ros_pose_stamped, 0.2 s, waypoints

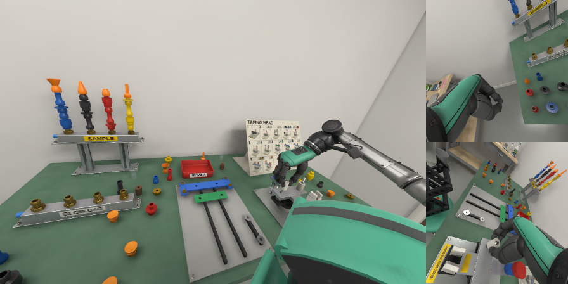R 176 -573 137, -2 0 -100, 71 70 -1, 14, tips 16 32 124, 24 61 125, 7 62 125, -10 43 56, -22 42 51. L 525 223 214, -1 1 -100, -99 17 1, 0, tips 12 -38 123, 19 -48 125, 6 -44 68, -10 -41 60, -22 -40 55. Base. Head -50 17. Camera 142 -72 430, 55 -73 -40, -75 -64 13
right_pose: {position: {x: 0.1759, y: -0.5727, z: 0.1365}, orientation: {x: -0.385, y: -0.923, z: 0.001, w: 0.008}}
right_gripper: {position: 0.0143}
right_thumb: {thumb_x: 0.0159, thumb_y: 0.0319, thumb_z: 0.1241}
right_index: {index_x: 0.0241, index_y: 0.0608, index_z: 0.1254}
right_middle: {middle_x: 0.0065, middle_y: 0.0616, middle_z: 0.1250}
right_ring: {ring_x: -0.0102, ring_y: 0.0426, ring_z: 0.0561}
right_little: {little_x: -0.0217, little_y: 0.0417, little_z: 0.0512}
left_pose: {position: {x: 0.5252, y: 0.2230, z: 0.2142}, orientation: {x: 0.646, y: -0.763, z: -0.005, w: 0.000}}
left_gripper: {position: 0.0000}
left_thumb: {thumb_x: 0.0119, thumb_y: -0.0381, thumb_z: 0.1227}
left_index: {index_x: 0.0193, index_y: -0.0475, index_z: 0.1245}
left_middle: {middle_x: 0.0062, middle_y: -0.0439, middle_z: 0.0682}
left_ring: {ring_x: -0.0096, ring_y: -0.0411, ring_z: 0.0603}
left_little: {little_x: -0.0215, little_y: -0.0402, little_z: 0.0551}
base: {forward: 0.0000, left: 0.0000, turn_left: 0.000}
head: {pan: -0.871, tilt: 0.298}

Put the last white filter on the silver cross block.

right_pose: {position: {x: 0.1753, y: -0.5720, z: 0.1312}, orientation: {x: -0.385, y: -0.923, z: 0.001, w: 0.008}}
right_gripper: {position: 0.0001}
right_thumb: {thumb_x: 0.0172, thumb_y: 0.0391, thumb_z: 0.1221}
right_index: {index_x: 0.0235, index_y: 0.0570, index_z: 0.1241}
right_middle: {middle_x: 0.0065, middle_y: 0.0587, middle_z: 0.1239}
right_ring: {ring_x: -0.0103, ring_y: 0.0428, ring_z: 0.0558}
right_little: {little_x: -0.0211, little_y: 0.0408, little_z: 0.0519}
left_pose: {position: {x: 0.5254, y: 0.2232, z: 0.2141}, orientation: {x: 0.646, y: -0.763, z: -0.005, w: 0.000}}
left_gripper: {position: 0.0001}
left_thumb: {thumb_x: 0.0131, thumb_y: -0.0406, thumb_z: 0.1220}
left_index: {index_x: 0.0193, index_y: -0.0504, index_z: 0.1245}
left_middle: {middle_x: 0.0062, middle_y: -0.0439, middle_z: 0.0674}
left_ring: {ring_x: -0.0097, ring_y: -0.0411, ring_z: 0.0600}
left_little: {little_x: -0.0212, little_y: -0.0402, little_z: 0.0552}
base: {forward: 0.0000, left: 0.0001, turn_left: 0.000}
head: {pan: -0.869, tilt: 0.299}
